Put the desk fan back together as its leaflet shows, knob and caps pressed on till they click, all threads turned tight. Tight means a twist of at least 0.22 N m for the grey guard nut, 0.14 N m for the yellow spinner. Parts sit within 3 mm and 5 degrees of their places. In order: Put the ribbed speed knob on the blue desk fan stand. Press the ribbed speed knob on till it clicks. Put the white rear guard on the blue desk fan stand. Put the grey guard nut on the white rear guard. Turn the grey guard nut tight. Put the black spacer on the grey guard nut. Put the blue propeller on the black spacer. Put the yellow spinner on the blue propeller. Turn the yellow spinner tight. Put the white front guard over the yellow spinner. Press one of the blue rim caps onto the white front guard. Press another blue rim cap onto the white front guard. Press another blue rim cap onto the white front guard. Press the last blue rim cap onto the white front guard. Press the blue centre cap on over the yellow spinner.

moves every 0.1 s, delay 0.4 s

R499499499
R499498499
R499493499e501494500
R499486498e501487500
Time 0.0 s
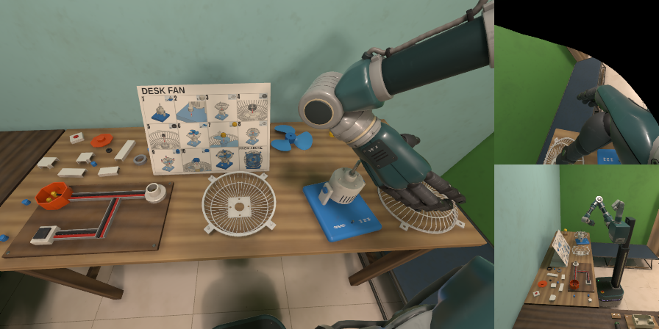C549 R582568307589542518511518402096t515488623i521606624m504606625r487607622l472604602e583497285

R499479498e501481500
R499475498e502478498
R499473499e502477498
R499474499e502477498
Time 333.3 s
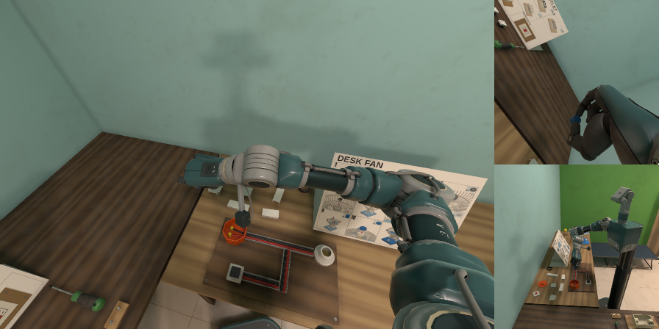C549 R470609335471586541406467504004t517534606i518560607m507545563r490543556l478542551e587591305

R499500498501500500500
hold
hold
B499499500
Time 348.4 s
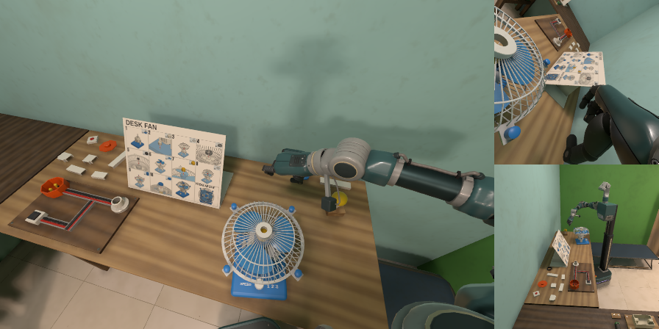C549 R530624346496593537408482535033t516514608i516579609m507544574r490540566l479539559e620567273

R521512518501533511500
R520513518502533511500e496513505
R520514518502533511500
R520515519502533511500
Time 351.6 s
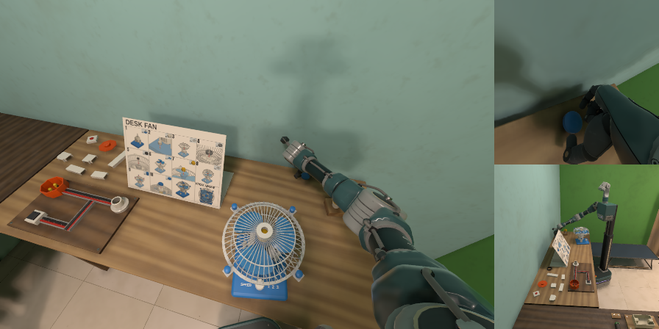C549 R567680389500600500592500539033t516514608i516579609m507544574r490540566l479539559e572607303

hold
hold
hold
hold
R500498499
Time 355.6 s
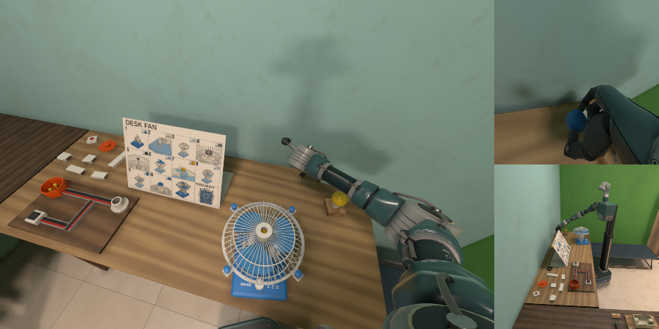C549 R565657379504597523574482565022t517522607i517571608m506545562r490543556l478541551e596601290

R485472474503468489500
R485473474499468488500
R484475475498468488500
R484476475497468489500
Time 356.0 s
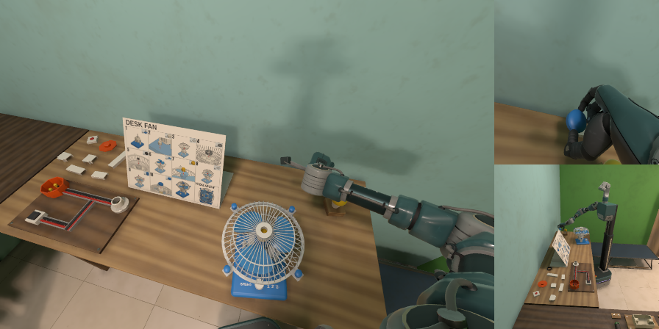C549 R561646371506593537542464583022t517522607i517571608m506545562r490543556l478541551e610590280

R484478475497468489500
R483479475497468489500
R483480476498468490500
R482480476498467490500
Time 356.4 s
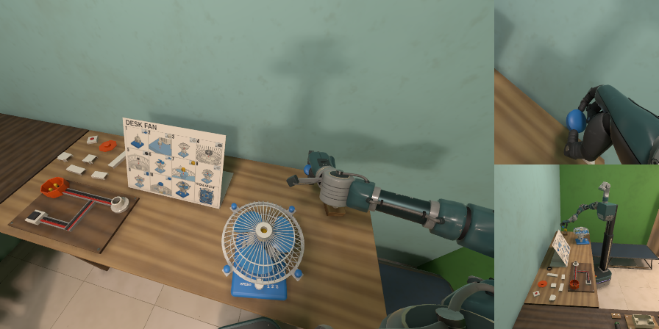C549 R555636361505592538496462593022t517522607i517571608m506545562r490543556l478541551e618576272

R482481475498467490500
R481482475498468490500
R481484475499468491500
R480484476499468491500
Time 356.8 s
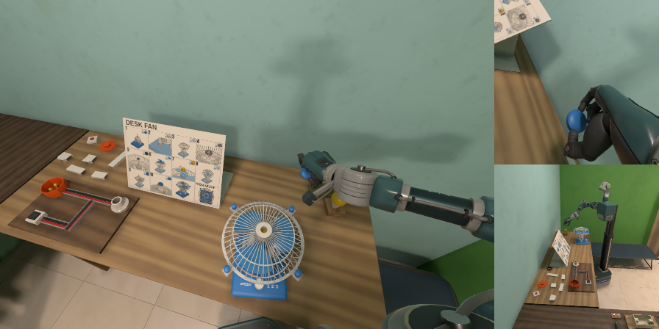C549 R549628351503593536450470582022t517522607i517571608m506545562r490543556l478541551e623565266

R479485475499468491500
R478486474498467491500
R477489473495467492500
R476489472492468492500
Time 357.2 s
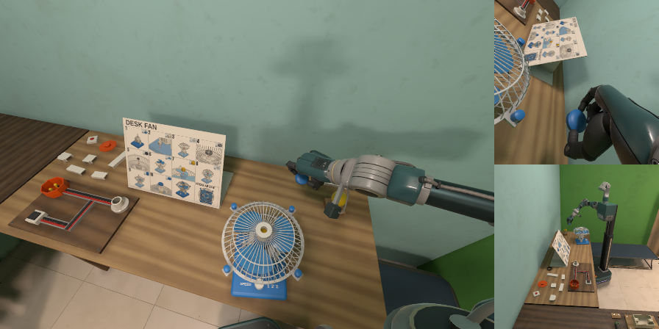C549 R541622341501594535416482551022t517522607i517571608m506545562r490543556l478541551e624560263

R475491472490468493500
R474492471488468494500e486518533
R472495470486469494500e481521539
R471496468486469494500
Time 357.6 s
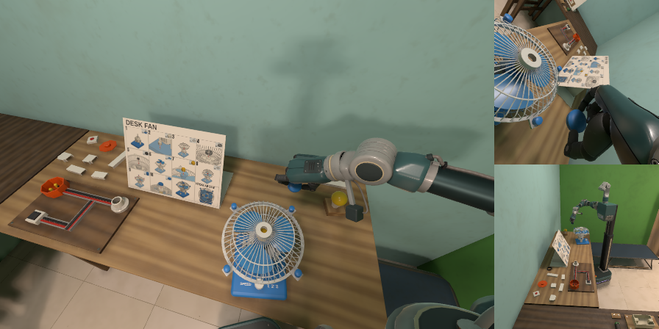C549 R531617328498596527400496504022t517522607i517571608m506545562r490543556l478541551e622563268

R471501466487471495500
R473506466490474496500
R478509471493480497500
R484510477496486499500
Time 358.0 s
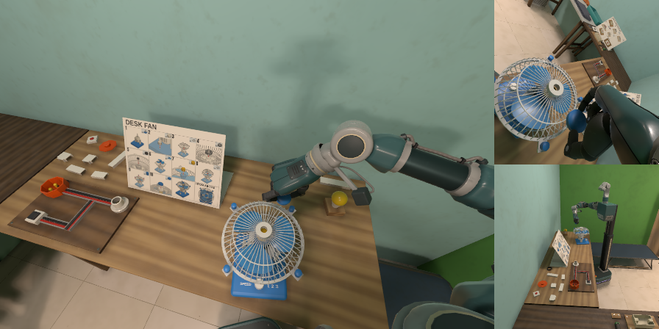C549 R521615315498600509408501461022t517522607i517571608m506545562r490543556l478541551e615571282

R491507486499493500500
R496503493500497500500
hold
R498500500
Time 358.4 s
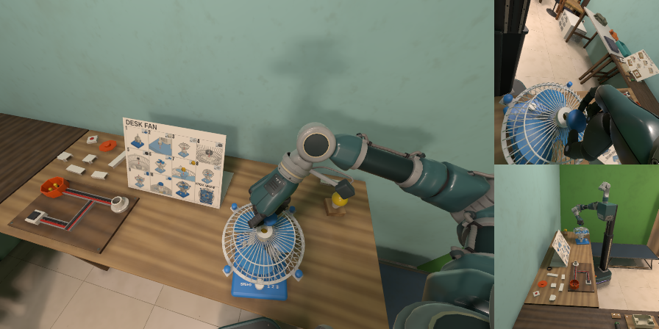C549 R514618305500600500420500440022t517522607i517571608m506545562r490543556l478541551e606579293

hold
R499502499
R501507498
R501511498
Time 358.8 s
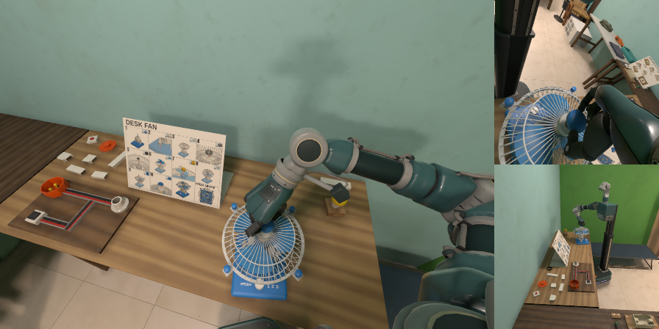C549 R513619304500600500422500438022t517522607i517571608m506545562r490543556l478541551e605580294

R500508498
hold
R499500499
hold
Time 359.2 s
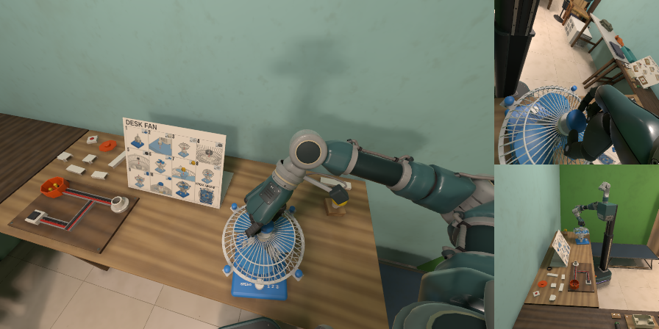C549 R514622304500600500421500438022t517522607i517571608m506545562r490543556l478541551e606580293

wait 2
R499501498
R499502498500501500500
R498504499
R497504499
R497504499
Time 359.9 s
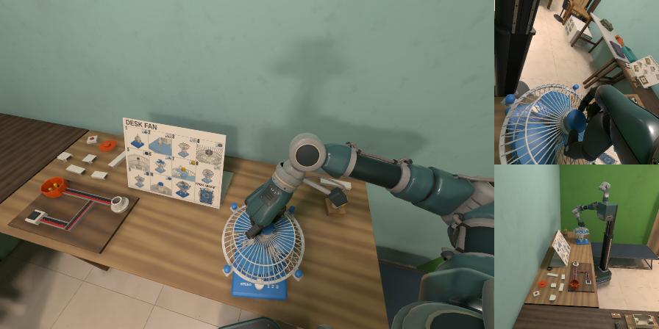C549 R514623304500600500422500438022t517522607i517571608m506545562r490543556l478541551e606581293

R498504499
hold
hold
hold
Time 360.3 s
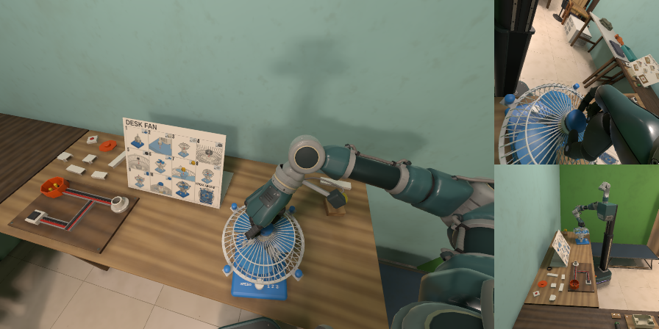C549 R513624304500600500421500439022t517522607i517571608m506545562r490543556l478541551e605581293

R499500499t501521492i504480490
R499501499t501522491i504479489
R499504499t502523491i504478489
R499506499
R500507498
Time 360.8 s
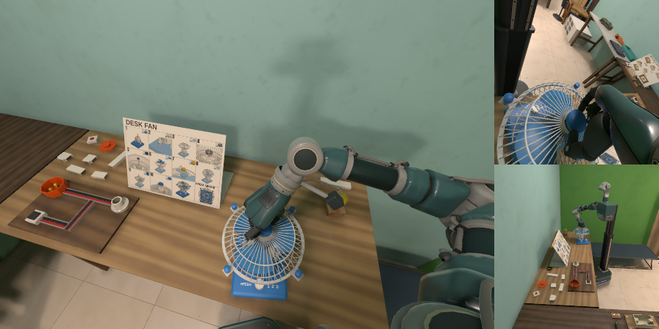C549 R513625304500600500421500439022t517522607i517571608m506545562r490543556l478541551e605582293

R500508498
R499508499
hold
hold
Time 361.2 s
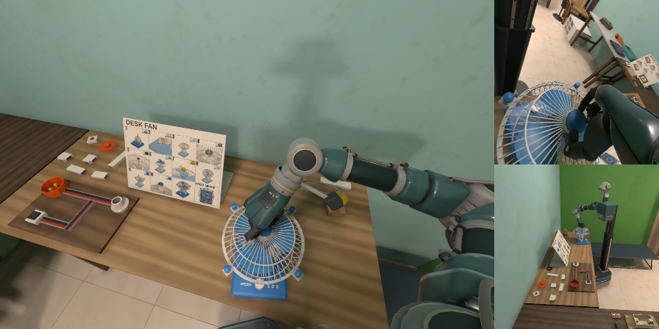C549 R513626304500600500421500439022t516522606i517571608m506545562r490543556l478541551e605582293

R500507499
R500504499
R500500499
R500497499
R499495499
hold
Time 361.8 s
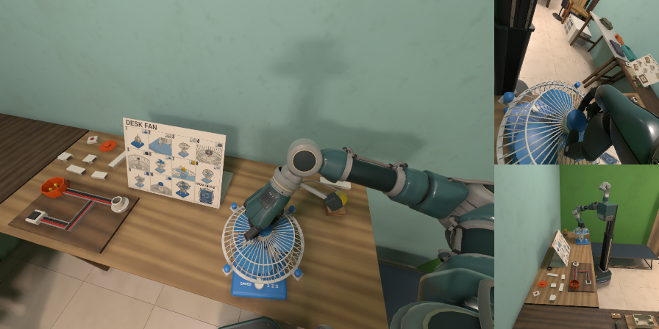C549 R513626304499600500421500439022t516521606i517571607m506545562r490543556l478541551e605582293

hold
R499496499500500500500
hold
hold
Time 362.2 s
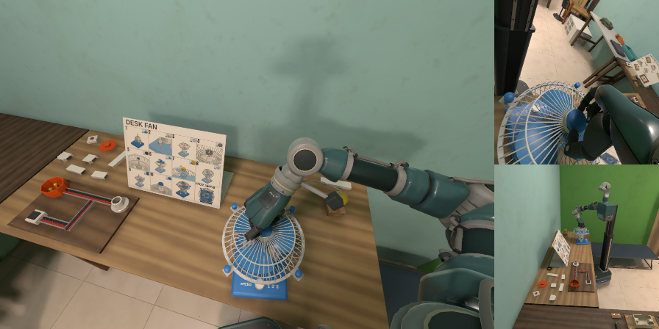C549 R513626304500600500421500439021t516522607i517571609m506545562r490543556l478541551e605582292

R499498499t501512496i502488495
R499499499t500500499i500499500
R499500499t500499500i500501500
Rt500498500i500502500
Rt500498500i500502500
Rt498497500i500502499
Rt499495501i499506499m500499504r500498504l500499502
Rt499497500i499504499m500499506r500499503l500498505
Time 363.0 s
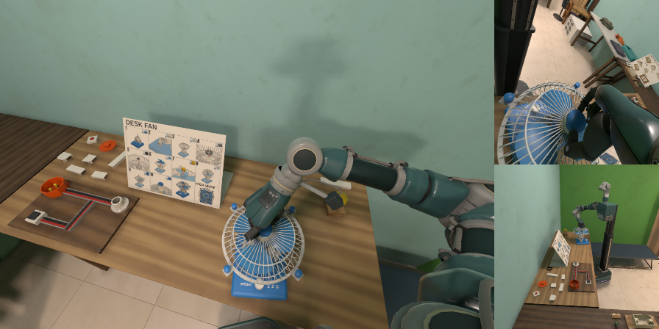C549 R513626304500600500421500439023t516521607i517573609m506545562r490543556l478541551e605582293

Rt501498499m500500506r500498507l500499504
R499499498m500500506r500500504
R499493498m500500505r500500504l500500502
R499486498m500500504r500500502
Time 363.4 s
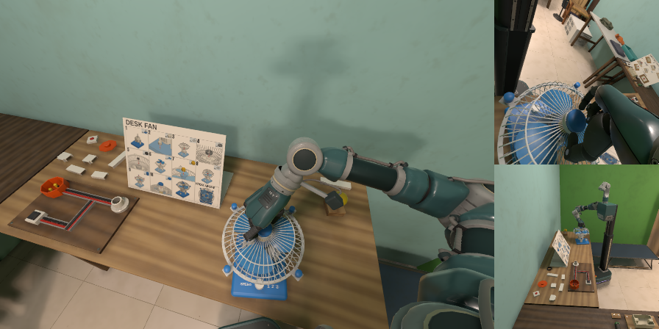C549 R513626304500600500421500439030t515516608i516578608m506544566r490542559l478540554e605582293

R499479499r500500502l500500502
R499477499
R499484499m500500501r500499501l501500501
Rr500499501l501500501
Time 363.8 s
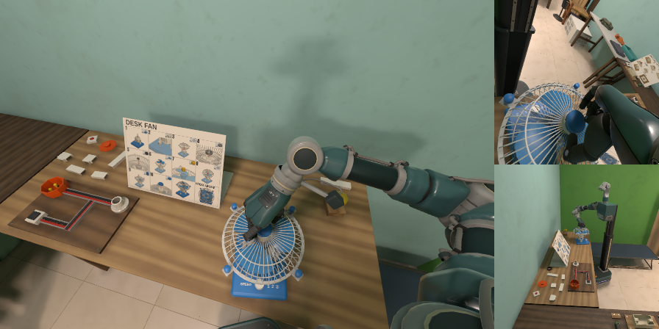C549 R513623304500600500421500439030t516516607i516578608m506544573r490541564l478540557e605581293

Rr500499501
Rl500499501
hold
hold
